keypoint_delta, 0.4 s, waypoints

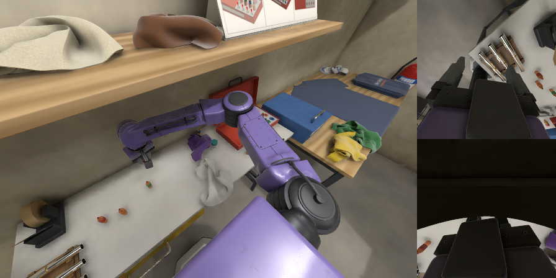R -284 510 348, -23 95 21, 67 0 74, 31. L -465 432 -101, 1 100 0, 21 0 98, 94. Base. Head -38 48. Camera 553, 0 74 67, 100 0 0

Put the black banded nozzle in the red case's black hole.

R500511500497500496503500503 L500500500 B500500500
